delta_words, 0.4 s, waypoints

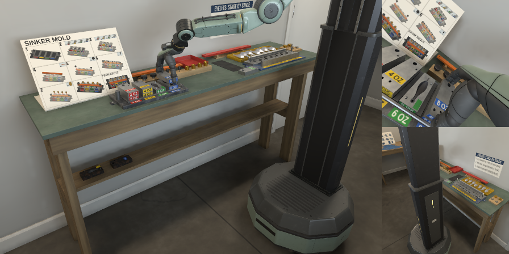R -114 490 1364, 0 100 1, -59 -1 81, 102, tips 19 -2 149, 31 120 150, 8 119 150, -13 52 67. Base. Camera 1420, 0 49 87, 100 1 0

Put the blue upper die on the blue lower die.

R down 12 tipaway 0 close 14t502540499i499481503m500480500r500500500
